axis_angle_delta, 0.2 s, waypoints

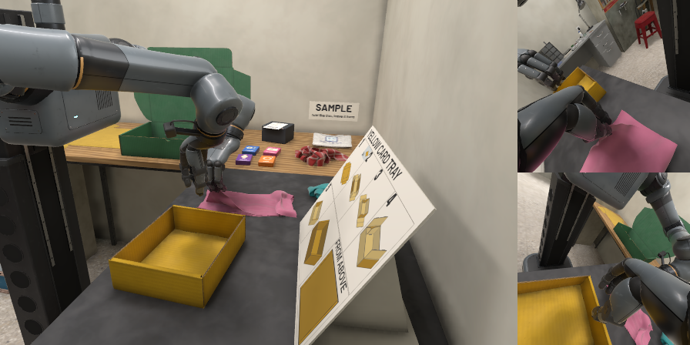R 435 -135 147, 0 0 -100, -60 80 1, 35, tips 17 21 124, 26 72 125, 6 72 125, -15 73 121. L 427 42 70, 0 1 -100, 36 93 1, 0, tips 17 -38 125, 24 -53 126, 6 -52 125, -13 -47 121. Base. Camera 681 -813 444, -14 92 -35, 99 16 1

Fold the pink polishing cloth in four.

right position: -0.1 0.0 -0.1; gripper: 3.5; thumb: 0.0 0.0 0.0; index: 0.0 0.0 0.0; middle: 0.0 0.0 0.0; ring: 0.0 0.0 0.0
left position: 0.2 1.3 1.4; rotation: -0.08 0.15 0.99 3.0; thumb: 0.1 -1.7 -0.6; index: -0.1 1.1 -0.4; middle: 0.0 0.4 -0.2; ring: 0.0 -0.1 0.0
base: 0.0 0.0 0.0
